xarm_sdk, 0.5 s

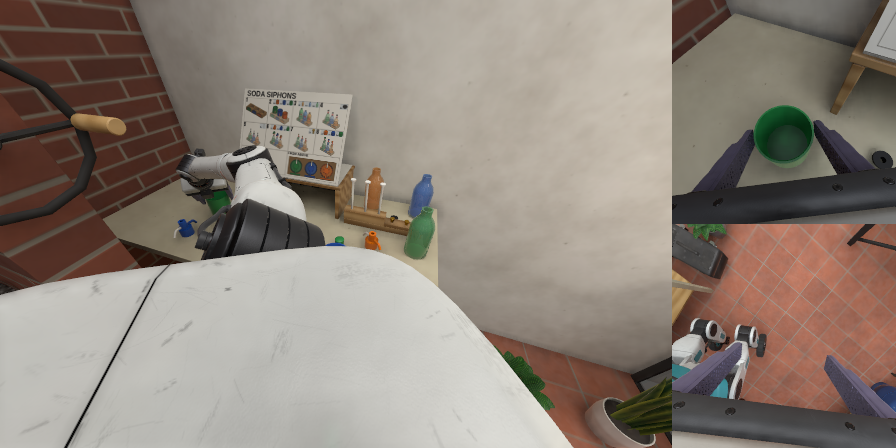R 264 -352 298, 0 0 -100, 0 -100 0, 128. L -227 918 61, -10 64 -76, 99 15 0, 91. Base. Head 79 38. Camera 86 85 532, 15 77 -62, 98 -19 0
right.set_servo_cartesian([264.1, -351.9, 298.0, -180.0, 0.0, 0.0])
right.set_gripper_position(850)
left.set_servo_cartesian([-227.3, 918.0, 60.7, 179.9, -40.2, 98.9])
left.set_gripper_position(604)
base.move(0.0, 0.0, 0.0)
head.move(79.1, 38.3)

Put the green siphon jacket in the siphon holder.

left.set_servo_cartesian([-225.8, 915.7, 83.7, 179.9, -40.2, 97.4])
left.set_gripper_position(458)
base.move(0.3, 0.0, 0.0)
